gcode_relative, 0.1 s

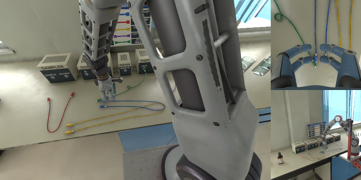R 696 262 56, -2 -8 -100, -99 11 1, 19, tips 19 -18 130, 18 18 129, -18 18 129, -18 -18 129. Base. Head -9 49. Camera 304 178 538, 65 -10 -75, -15 -99 0

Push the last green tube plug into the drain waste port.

G91 G1 X-0.4 Y-3.4 Z-8.6 A-3.3 B0.3 C0.2 S17.8
M100 (middle) 0.0 -1.0 -0.3
